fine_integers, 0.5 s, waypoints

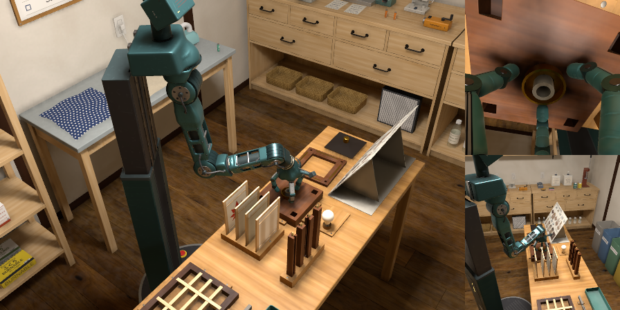R 437 11 55, 0 0 -100, -78 -62 0, 72, tips 0 -43 152, 38 22 152, -40 23 152. Base. Camera 342 -1400 1407, -6 77 -63, 100 4 -5
43708,1054,5520,-28300,13607,-66,7212,0,-4281,15220,3831,2212,15213,-3986,2302,15204,0,0,0

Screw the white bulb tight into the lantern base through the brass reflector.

43662,1052,16970,-28300,13605,-98,7063,0,-4289,15217,3734,2187,15209,-3759,2201,15180,1,0,4
